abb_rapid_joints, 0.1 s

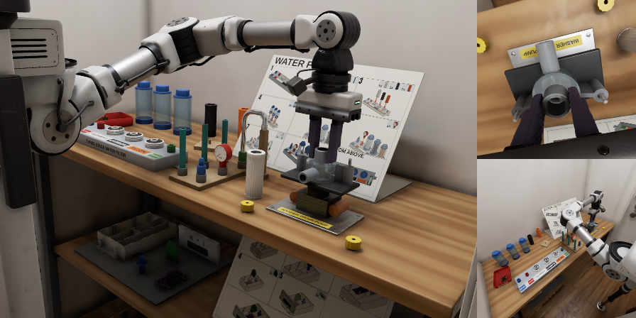R joints -5 111 83 94 68 95 -91, 599 -363 123, 0 0 -100, 1 100 0, 29. Torso joints 550. Base. Camera -127 -758 365, 73 61 -31, 65 -76 5
MoveAbsJ [-5.2,111.1,83.2,94.4,68.3,94.7,-90.7], vmax, fine, tool0;
g_MoveTo 28.9;
Set_torso [549.9];
Set_base [0.0,0.0,0.0];

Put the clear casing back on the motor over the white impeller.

MoveAbsJ [-5.2,111.0,83.4,94.5,68.4,94.6,-90.7], vmax, fine, tool0;
g_MoveTo 42.9;
Set_base [0.0,-0.1,0.0];
